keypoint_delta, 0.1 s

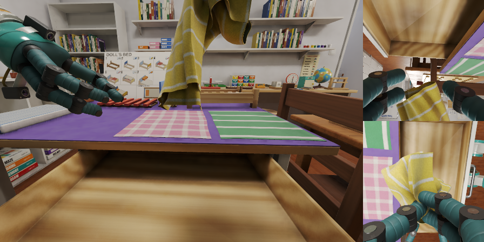R 39 -135 241, 0 100 -1, 4 -1 -100, 0, tips 0 -5 146, 12 3 147, -12 5 147. L -118 34 232, 83 56 -4, 4 1 100, 41, tips 0 30 146, 12 -28 147, -12 -29 147. Base. Head 3 17. Camera 934, 0 30 96, 100 0 0

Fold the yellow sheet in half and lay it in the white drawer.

R502499504498500500502500500t500529481i500477487m500477488 L504501500502496496502496504t500500500i500500500m500500500 B500500500
